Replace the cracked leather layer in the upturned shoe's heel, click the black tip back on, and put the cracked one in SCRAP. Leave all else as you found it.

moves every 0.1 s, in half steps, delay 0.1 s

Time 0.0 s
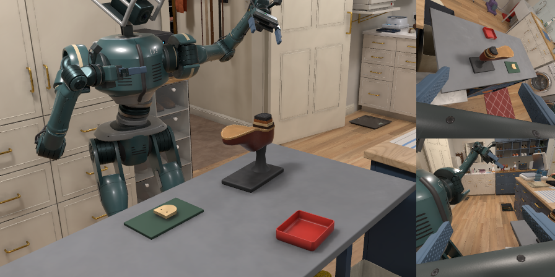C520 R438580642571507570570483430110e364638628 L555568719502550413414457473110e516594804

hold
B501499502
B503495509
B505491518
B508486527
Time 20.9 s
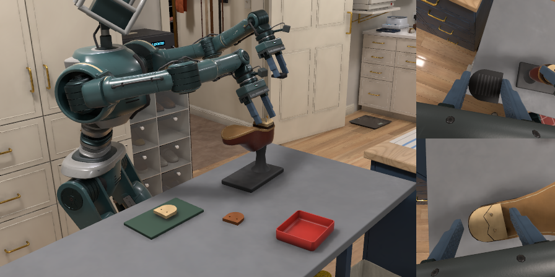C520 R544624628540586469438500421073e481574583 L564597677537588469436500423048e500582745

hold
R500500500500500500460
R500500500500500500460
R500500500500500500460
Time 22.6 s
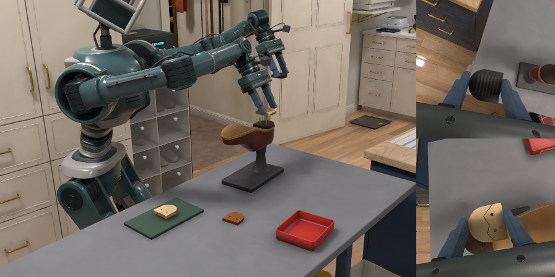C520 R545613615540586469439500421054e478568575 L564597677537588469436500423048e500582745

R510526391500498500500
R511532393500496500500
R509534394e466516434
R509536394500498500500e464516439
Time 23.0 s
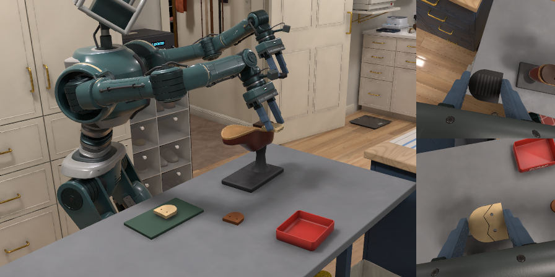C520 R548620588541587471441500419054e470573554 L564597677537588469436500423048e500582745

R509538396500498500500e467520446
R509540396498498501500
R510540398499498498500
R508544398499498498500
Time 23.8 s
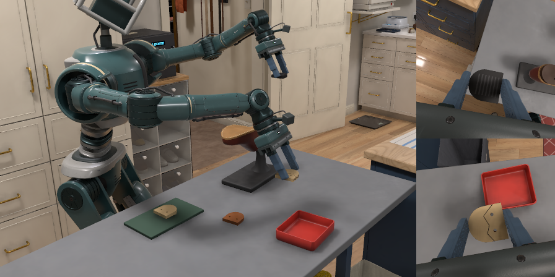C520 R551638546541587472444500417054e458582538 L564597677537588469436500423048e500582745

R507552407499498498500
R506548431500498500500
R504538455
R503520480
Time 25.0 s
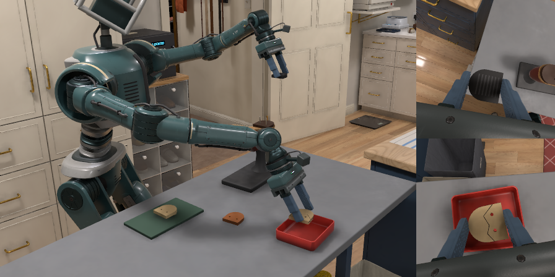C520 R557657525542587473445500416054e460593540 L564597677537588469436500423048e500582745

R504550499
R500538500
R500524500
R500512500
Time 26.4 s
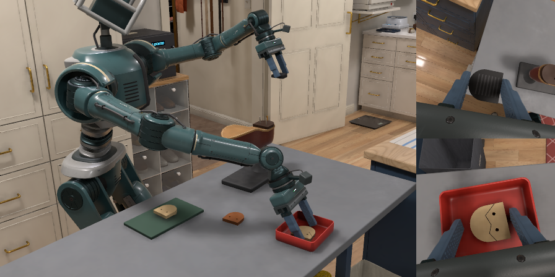C520 R559667525542586473446500416073e463600545 L564597677537588469436500423048e500582745

R500478500
R500464500
R500456500
R490452506500498500500
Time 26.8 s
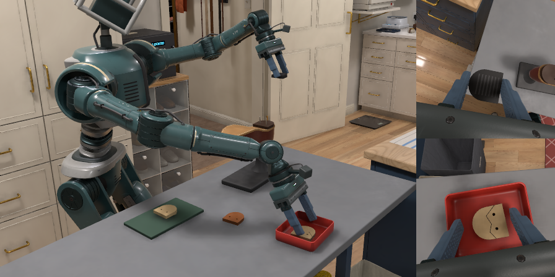C520 R559661525542586473446500416073e462597543 L564597677537588469436500423048e500582745

R469452514e463460460
R445460525500498500500
R424474536501496502500
R412488540
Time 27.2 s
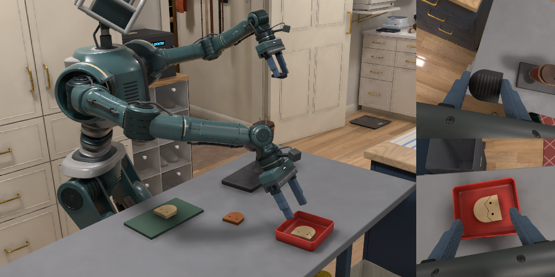C520 R547652530543587473447500415073e451589532 L564597677537588469436500423048e500582745

R411496541501496502500
R409502543
R409502543503496501500
R409504543501496504500
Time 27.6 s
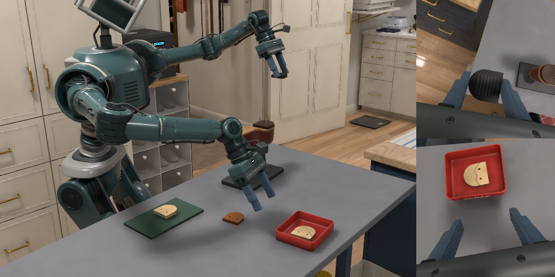C520 R530652538543587475449500414073e440588525 L564597677537588469436500423048e500582745

R408504544501496504500
R409504543e445494480
R411502541501496502500
R422502536
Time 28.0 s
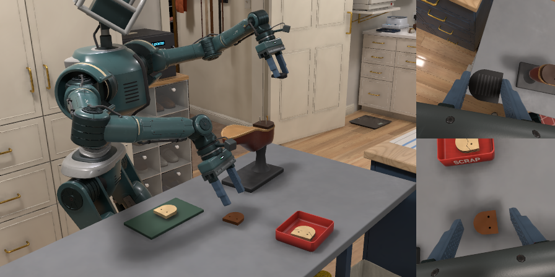C520 R510652548542587477452500412073e427587520 L564597677537588469436500423048e500582745

R440502529501498502500
R464500518
hold
R498500501501500502500
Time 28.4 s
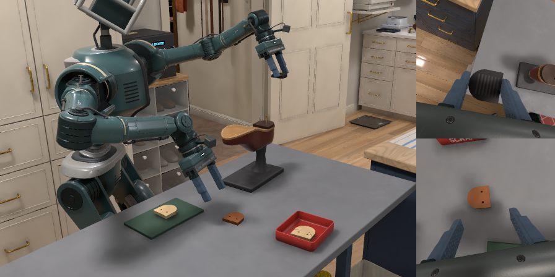C520 R499652553542588477453500412073e419588518 L564597677537588469436500423048e500582745

hold
hold
B498502495
B494509483
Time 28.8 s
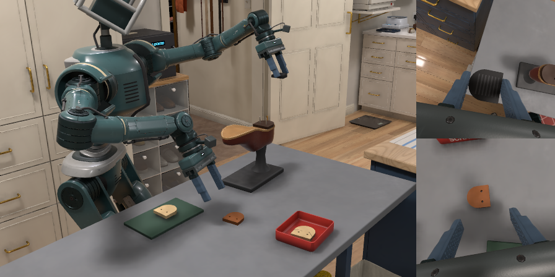C520 R499652553542588478453500412073e419588518 L564597676537588469436500423048e500582745

B489517466
B485524451
B482529443
B482529443
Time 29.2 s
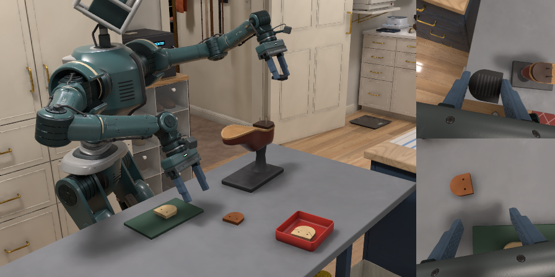C520 R484652552539588473443500418073e404588525 L563597667533588465428500431048e506582744

B484526449
B488519462
B494510479
hold
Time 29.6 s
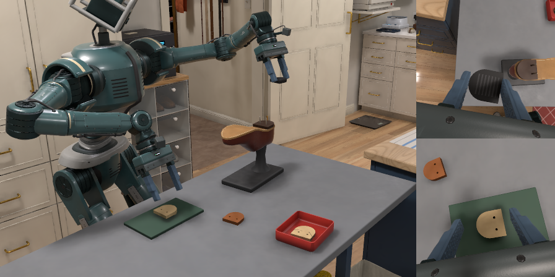C520 R465651554535588468432500427073e379588541 L560597657528588461419500442048e515582740

hold
hold
hold
hold
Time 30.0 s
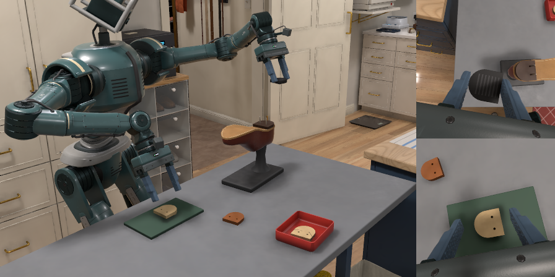C520 R466652554535588468432500427073e380588540 L560597657528588461419500442048e515582740

hold
R499520503
R498538507
R500544506
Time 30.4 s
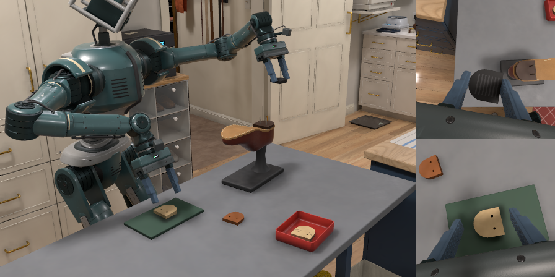C520 R465655554534588468432500427073e380588540 L560597657528588461419500442048e515582740

R501542504
R498536501
R498526501
R500514500
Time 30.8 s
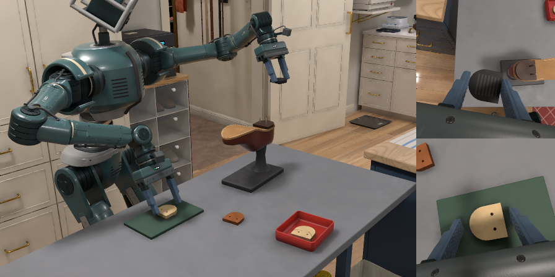C520 R465663555534588468432500427073e382592541 L560597657528588461419500442048e515582740

hold
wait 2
R500500500500500500460
R500500500500500500460
R500500500500500500460
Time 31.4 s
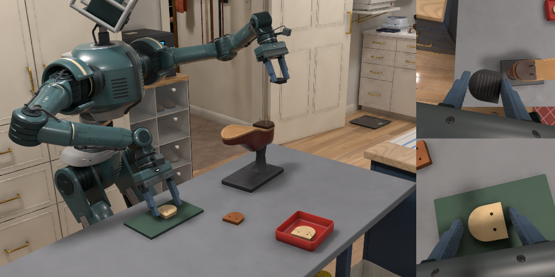C520 R465664555535588468432500427073e382592541 L560597657528588461419500442048e515582740

R500500500500500500460
R500500500500500500460
R500500500500500500490
R500494500500500500490 L501500515500496500500
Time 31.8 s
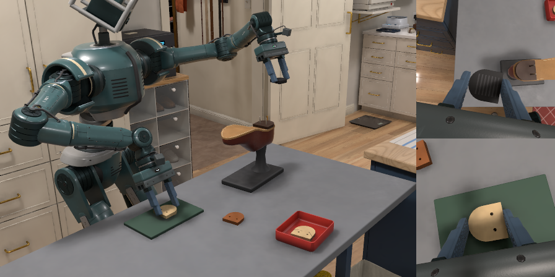C520 R465664555535588468432500427054e382592541 L560597657528588461419500442048e515582740

R500482500500500500490 L500502540500488500500
R502462510 L501504570500478500500
R508440527 L501504594500470500500
R517428549500498500500e531472497 L501504594500470500500
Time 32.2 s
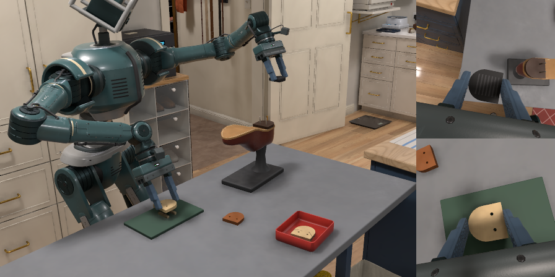C520 R466656558535588468432500427054e383590540 L560598671534588465428500430048e511583751

R525428570 L501504575500476500500
R529434581 L501504547503484501500
R533440586500498500500 L501502519
R538446588 L500500504
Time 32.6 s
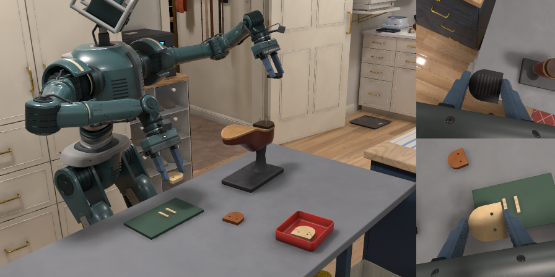C520 R472641574535588468433500426054e398584541 L561598682537588471438500422048e508584758

R541450591501498502500 L500500500500500500500
R544452592501498502500e603470534
R546456592502496499500e599468546
R549458590e595472554
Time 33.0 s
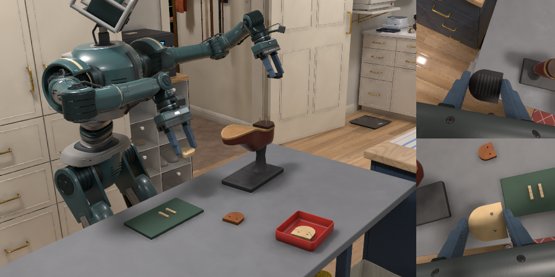C520 R480632592535588469434499425054e415580546 L561598682537588471438500422048e508583758

R553460589e592476561
R557460587500498500500e586474568
R559464587500496500500e577476571
R564466583e570480576
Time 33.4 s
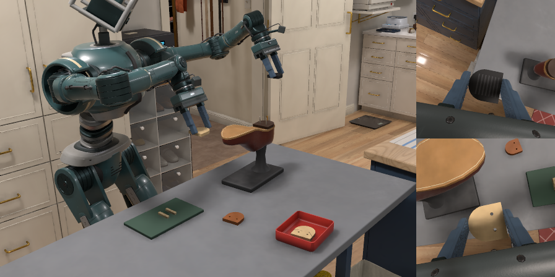C520 R494622614536588469436499423054e440573564 L561598682537588471438500422048e508583758

R570468578e562482579
R577472573502498499500
R582474569502496499500
R589478558
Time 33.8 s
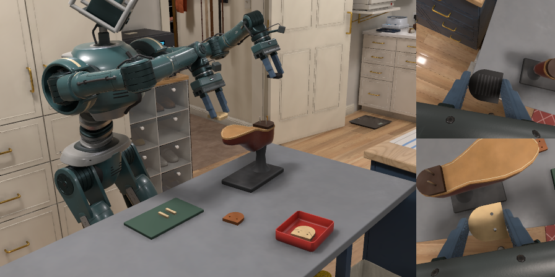C520 R509616628535589470436499423054e450570578 L561598682537588471438500422048e508583758

R597484546499496498500
R589490532
R573496517
R546498504
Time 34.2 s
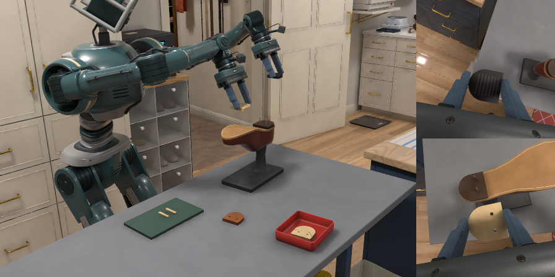C520 R529613638536588470438499422054e459569599 L561598682537588471438500422048e508583758

R521500498
hold
hold
hold
hold
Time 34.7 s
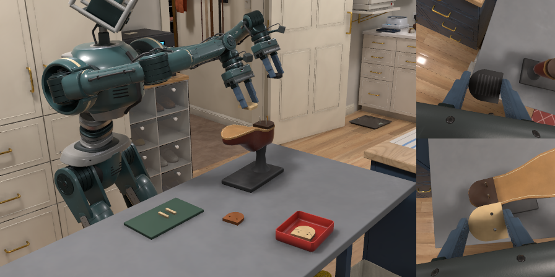C520 R532613638537588470438500422054e459570601 L561598682537588471438500422048e508583758

hold
R501500497
hold
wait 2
R515500488
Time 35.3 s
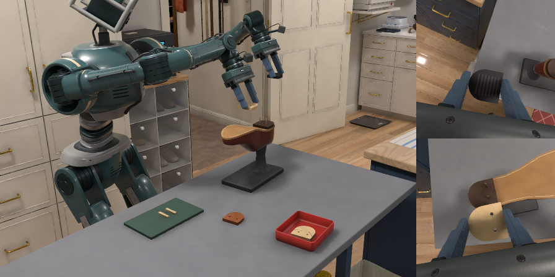C520 R532613638537588470438500422054e459570601 L561598682537588471438500422048e508583758

R531502475
R541504467502498499500
R545506466
R538512471
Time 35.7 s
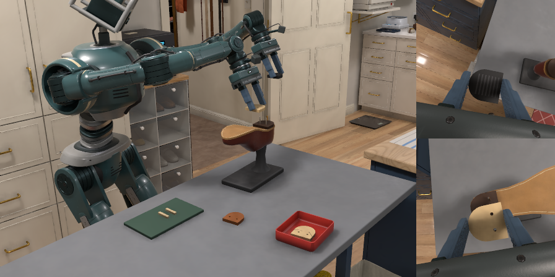C520 R540614631537588471438500421054e460571602 L561598682537588471438500422048e508583758

R527518481
R514518491
R505514496
R500512500
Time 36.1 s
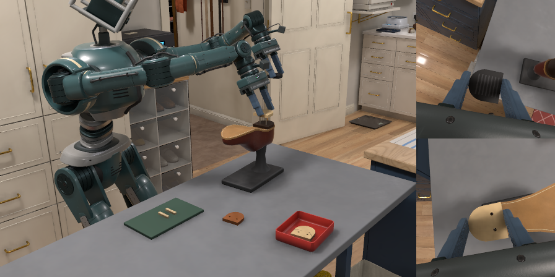C520 R544617629537588471439500421054e461574603 L561598682537588471438500422048e508583758

R500514500
R500520500
R500524500
R500526500
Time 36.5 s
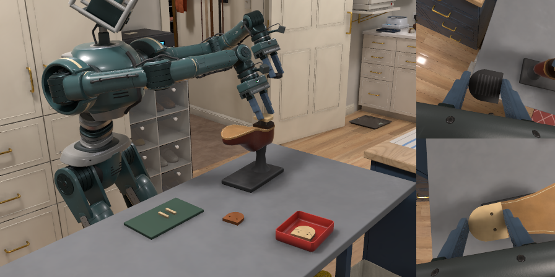C520 R544621629538588471439500421054e461575603 L561598682537588471438500422048e508583758

R500524500
R500514500
hold
L500500500
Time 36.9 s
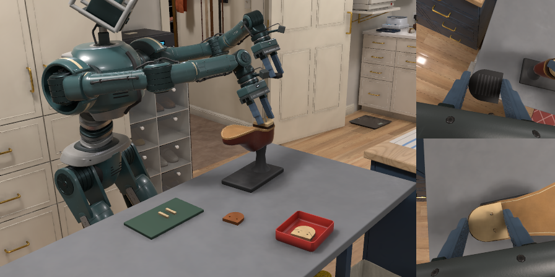C520 R544624629538588471439500421054e461577603 L560598682537588471438500422048e508583758

hold
R500504500501500502514
hold
R500500500
hold
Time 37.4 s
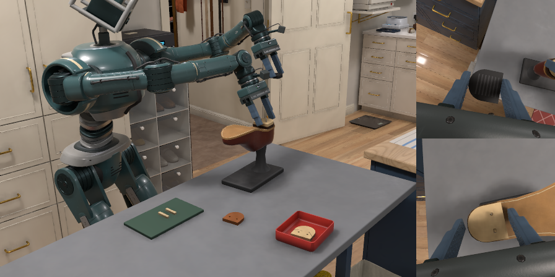C520 R544625629537588471439500421068e461578603 L560598682537588471438500422048e508583758

R500492500
R500470500
R499446496
R490440478
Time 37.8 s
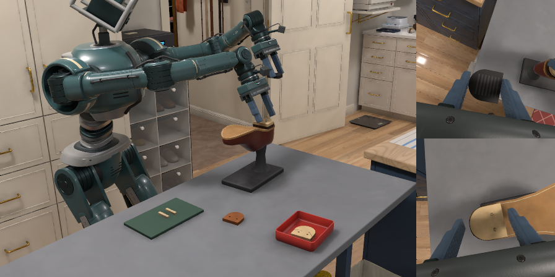C520 R544619628537588471439500421068e461574603 L561598682537588471438500422048e508583758

R482446453
R474458426499498498500
R466470412
R464480405
